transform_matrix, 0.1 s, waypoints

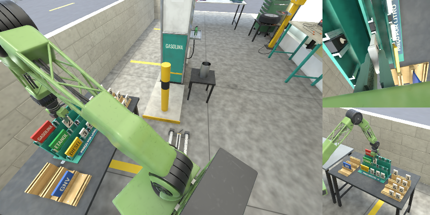R 851 181 210, 0 1 -100, -88 -48 -1, 12. Base. Camera -9 136 966, 44 -50 -75, -75 -66 0
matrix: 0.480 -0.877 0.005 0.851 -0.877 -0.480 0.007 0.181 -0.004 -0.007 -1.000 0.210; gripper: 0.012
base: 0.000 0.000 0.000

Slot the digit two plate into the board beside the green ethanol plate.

matrix: 0.477 -0.879 0.003 0.851 -0.879 -0.477 0.007 0.181 -0.004 -0.006 -1.000 0.208; gripper: 0.007
base: 0.000 0.000 0.001
